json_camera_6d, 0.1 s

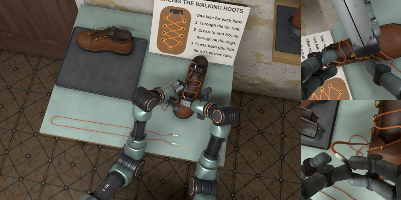R 144 6 1310, -51 -21 84, 83 14 54, 0, tips 0 -7 129, 12 6 131, -12 3 130. L 119 -29 1279, 60 -11 79, -49 73 47, 36, tips 0 27 145, 12 -26 147, -12 -26 146. Base. Camera 2144, 1 -36 -93
{"right": {"position": [0.144, 0.006, 1.310], "rotation": [0.226, -0.969, -0.104, 0.831, 0.136, 0.539], "gripper": 0.000, "thumb": [0.000, -0.007, 0.129], "index": [0.012, 0.006, 0.131], "middle": [-0.012, 0.003, 0.130]}, "left": {"position": [0.119, -0.029, 1.279], "rotation": [0.634, 0.670, -0.386, -0.487, 0.734, 0.474], "gripper": 0.036, "thumb": [0.000, 0.027, 0.145], "index": [0.012, -0.026, 0.147], "middle": [-0.012, -0.026, 0.146]}, "base": [0.000, 0.000, 0.000]}

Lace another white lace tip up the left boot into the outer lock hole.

{"right": {"position": [0.144, 0.006, 1.310], "rotation": [0.225, -0.969, -0.105, 0.832, 0.135, 0.539], "gripper": 0.000, "thumb": [0.000, -0.005, 0.128], "index": [0.012, 0.003, 0.129], "middle": [-0.012, 0.003, 0.129]}, "left": {"position": [0.127, -0.026, 1.289], "rotation": [0.638, 0.665, -0.388, -0.505, 0.742, 0.441], "gripper": 0.037, "thumb": [0.000, 0.028, 0.146], "index": [0.012, -0.026, 0.147], "middle": [-0.012, -0.026, 0.146]}, "base": [0.000, 0.000, 0.000]}
